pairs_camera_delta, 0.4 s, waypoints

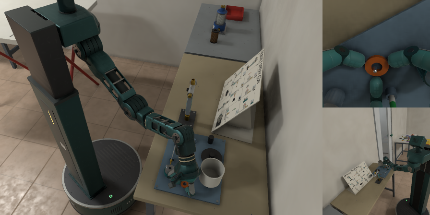R 95 311 1009, -2 71 70, -31 -67 67, 36, tips 0 -26 137, 23 13 137, -23 13 136. Base. Camera 1735, 2 -71 -70

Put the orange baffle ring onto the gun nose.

position x=+0 y=+0 z=+0 grip=-13 thumb thumb_x=+0 thumb_y=+6 thumb_z=+0 index index_x=-7 index_y=-5 index_z=+0 middle middle_x=+7 middle_y=-4 middle_z=+0
